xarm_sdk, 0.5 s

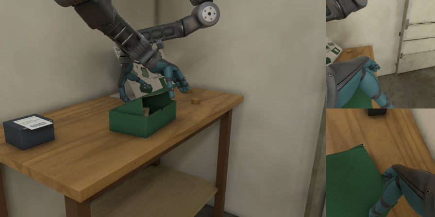R 97 -47 107, -57 -36 -74, 63 39 -68, 92, tips 15 -6 125, 20 105 124, 4 99 125, -13 100 122. L -126 -3 165, -49 -6 -87, -10 99 -1, 96, tips 15 13 123, 21 -105 124, 4 -106 126, -9 -107 122. Base. Camera -665 870 419, 55 -78 -30, -82 -57 1
right.set_servo_cartesian([97.4, -46.7, 106.8, -137.5, 0.4, 122.0])
right.set_gripper_position(818)
right.move_thumb(15.1, -5.6, 124.6)
right.move_index(20.0, 104.5, 123.8)
right.move_middle(4.0, 99.1, 125.4)
right.move_ring(-12.6, 99.9, 121.8)
left.set_servo_cartesian([-126.4, -3.1, 165.4, -179.2, -29.6, -174.6])
left.set_gripper_position(850)
left.move_thumb(15.0, 12.7, 122.8)
left.move_index(20.6, -105.3, 124.3)
left.move_middle(4.1, -106.3, 125.5)
left.move_ring(-9.3, -107.2, 121.6)
base.move(0.0, 0.0, 0.0)

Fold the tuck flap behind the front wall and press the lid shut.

right.set_servo_cartesian([93.6, -47.5, 105.7, -136.7, 0.2, 122.3])
right.set_gripper_position(702)
right.move_thumb(15.1, -5.5, 124.6)
right.move_index(22.8, 90.5, 127.3)
right.move_middle(4.0, 99.0, 125.4)
right.move_ring(-12.5, 99.4, 121.9)
left.set_servo_cartesian([-107.0, -0.6, 128.6, -179.6, -16.4, -173.1])
left.move_thumb(15.3, 12.3, 122.8)
left.move_index(20.6, -105.5, 124.4)
left.move_middle(4.0, -106.4, 125.5)
left.move_ring(-17.0, -106.2, 121.6)
base.move(0.2, 0.0, 0.0)
